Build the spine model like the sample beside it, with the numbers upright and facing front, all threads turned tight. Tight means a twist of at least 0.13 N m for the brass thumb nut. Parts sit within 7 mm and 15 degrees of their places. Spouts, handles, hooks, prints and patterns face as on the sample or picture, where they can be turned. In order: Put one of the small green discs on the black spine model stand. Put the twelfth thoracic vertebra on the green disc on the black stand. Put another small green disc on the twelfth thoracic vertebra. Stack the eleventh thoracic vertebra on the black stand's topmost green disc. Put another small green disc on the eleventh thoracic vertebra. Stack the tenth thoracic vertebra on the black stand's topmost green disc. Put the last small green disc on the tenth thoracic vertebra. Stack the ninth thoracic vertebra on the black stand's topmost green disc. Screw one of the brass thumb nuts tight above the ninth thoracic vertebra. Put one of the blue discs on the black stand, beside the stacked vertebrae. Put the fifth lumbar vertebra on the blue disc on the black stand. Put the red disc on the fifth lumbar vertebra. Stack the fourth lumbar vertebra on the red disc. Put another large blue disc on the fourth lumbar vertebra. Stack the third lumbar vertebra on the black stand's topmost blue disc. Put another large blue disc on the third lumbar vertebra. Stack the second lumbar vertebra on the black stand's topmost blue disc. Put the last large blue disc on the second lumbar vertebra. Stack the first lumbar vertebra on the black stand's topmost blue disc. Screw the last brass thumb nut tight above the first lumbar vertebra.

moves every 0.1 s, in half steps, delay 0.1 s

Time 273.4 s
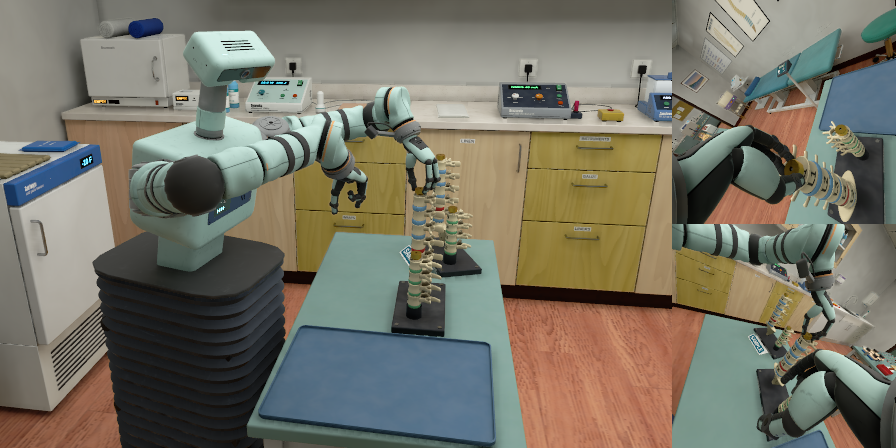C521 R505608557485597520580500560031t513510605i513569606m505537562e444570479 L548608588500600501431499573014t519474603i520444605m503450604e527586675

L494496494500512500500t493473488m501508496
L494494494500508500500
L492494493500508500500t491474488
L492496493500508500500
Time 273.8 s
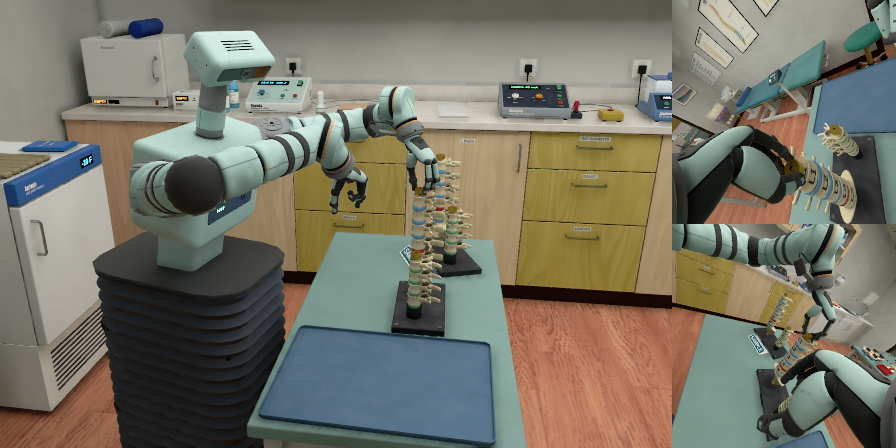C521 R505608557485597520580500560031t513510605i513569606m505537562e444570479 L548608588500600500438500578014t519473603i519444605m503450604e527587676

L492494493500508500500
Lt490473487m502507496
hold
L495496497500500500500t488473487
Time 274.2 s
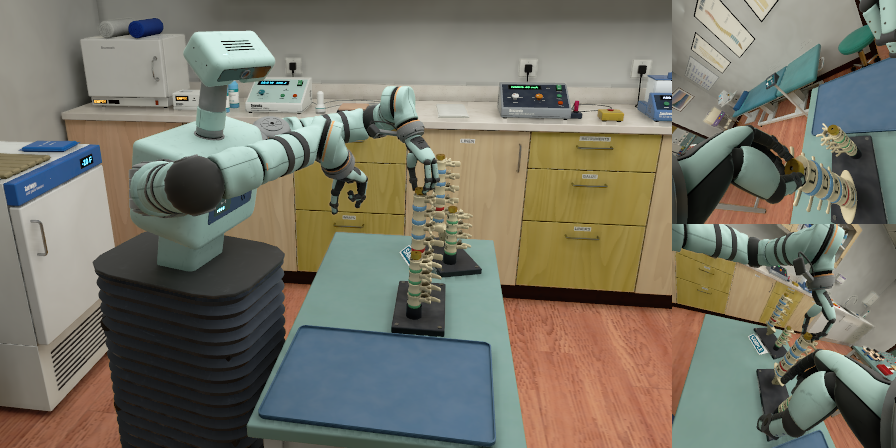C521 R505608557485597520580500560031t513510605i513569606m505537562e444570478 L548608588500600501440500580014t517473604i519444605m504451604e527587676

Lt496475489m501506497
Lt511482492i498518494m499510495
Lt511491497
L490496506t510491497i498515495m498511495
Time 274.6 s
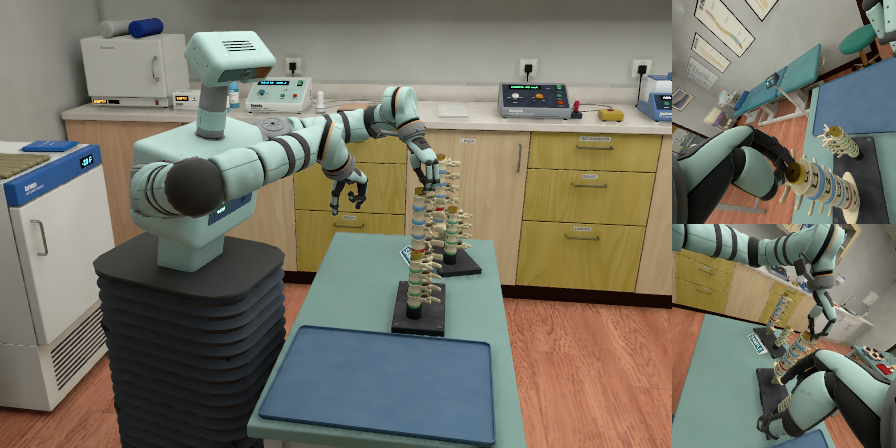C521 R505608556485597521580500560031t513510605i513569606m505537562e444570478 L549608587501600501440500580000t505455596i519449604m506451603e527587676

Lt510490496m499512495
Li498517494m499513494
L492494502t509495498i499513495m500510495
L497492501t506512505i500501499m499498499
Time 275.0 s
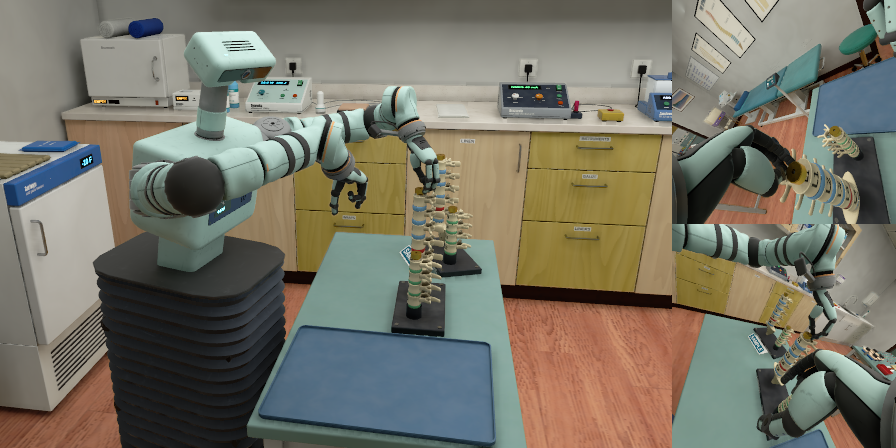C521 R505608556485597520580500560031t513510605i513569606m505537562e444570478 L549608587501600500440500580000t506454597i520449605m506450605e527587676

L497484501t504529507i500487500m500485501
L497474501t505534507i500483500m500482501
L497470498t505533505i500483500
L499470497t504517501i500492500m500492500
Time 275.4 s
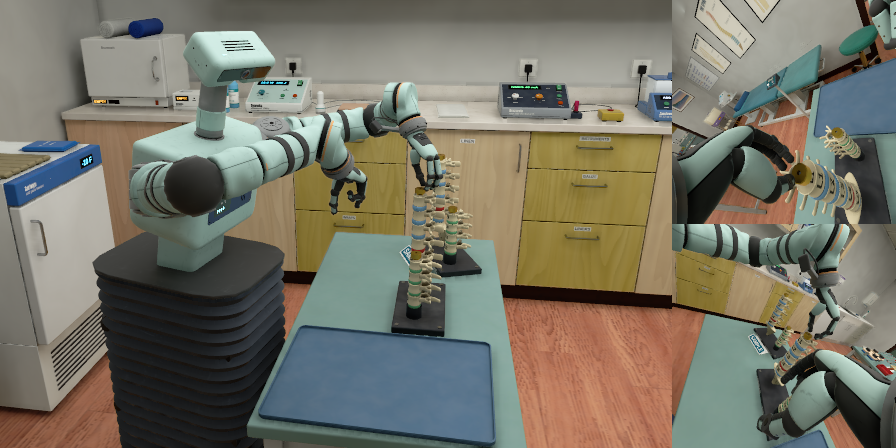C521 R505607557485597520580500560031t513510605i513569606m505537562e444570479 L549604587500600500440500580030t510479604i520437605m505437605e527585674

L499476506501500498500t502506500
L496484519502498497500
L491486539502496497500
L487486557503496495500
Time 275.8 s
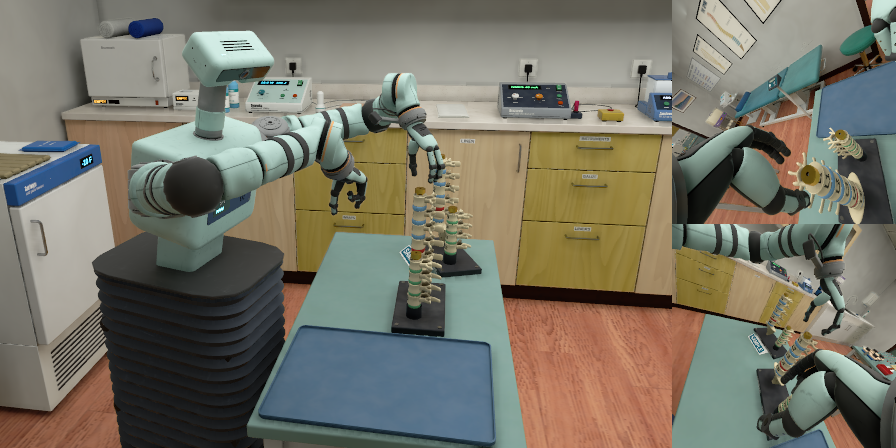C521 R505608556485597521580500560031t513510605i513569606m505537562e444570479 L549600589502600502439500579046t513490604i520432605m505432605e526582678

L485488570506496494500
L483492578507494492500
L483494578507494492500
L484496572507494495500
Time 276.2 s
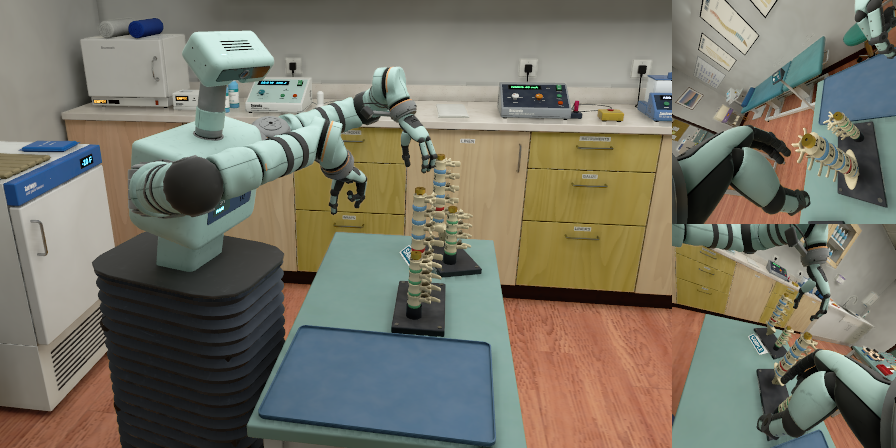C521 R505608556485597520580500560031t513510605i513569606m505537562e444570479 L546598605507600505436501577045t513490604i520432605m505432605e517579692

L488498556506496497500
L491502539505498496500
L494502522
hold
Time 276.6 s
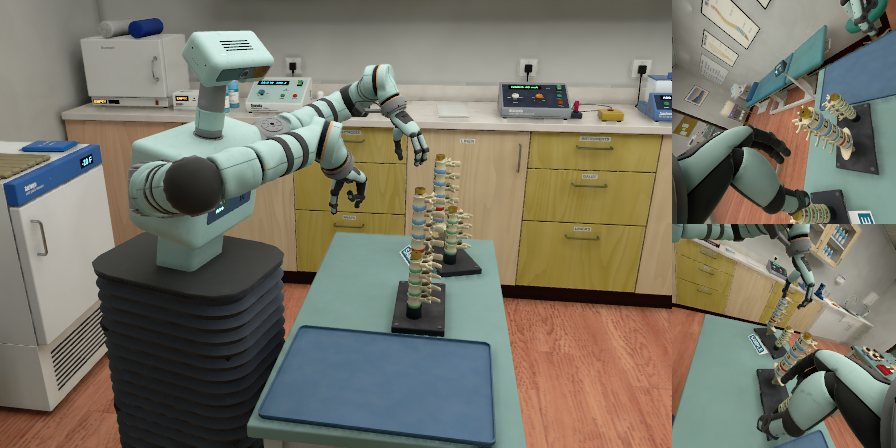C521 R505608556485597520580500560031t513510605i513569606m505537562e444570479 L544599617511599509434500575045t513490604i520432605m505432605e510577700

hold
hold
hold
hold
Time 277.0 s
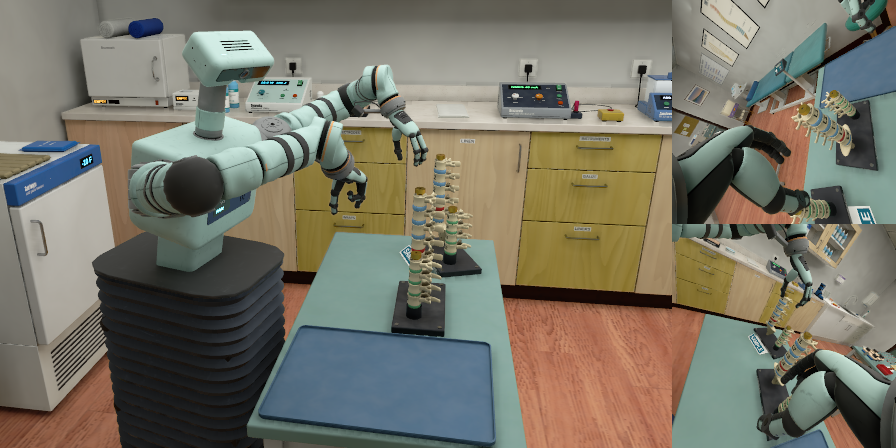C521 R505608556485597520580500560031t513510605i513569606m505537562e444570479 L544599617511599509434500575045t513490604i520432605m505432605e510577700

hold
hold
hold
hold
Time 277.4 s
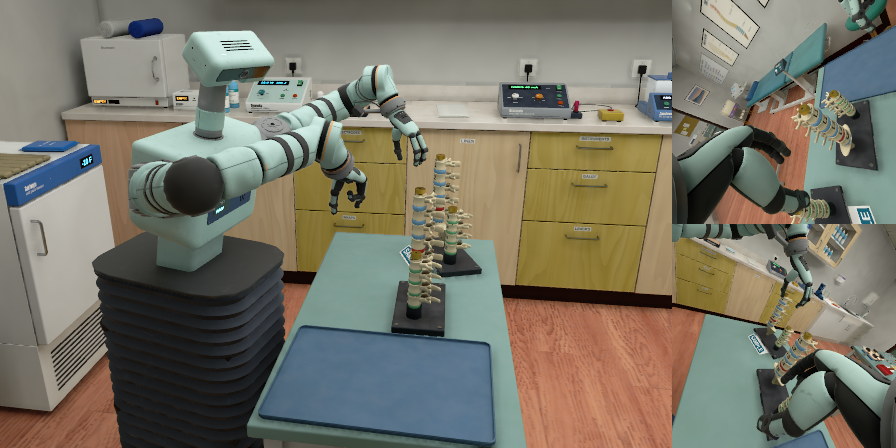C521 R505608556485597520580500560031t513510605i513569606m505537562e444570479 L544599617511599509434500575045t513490604i520432605m505432605e510577700

hold
hold
hold
hold
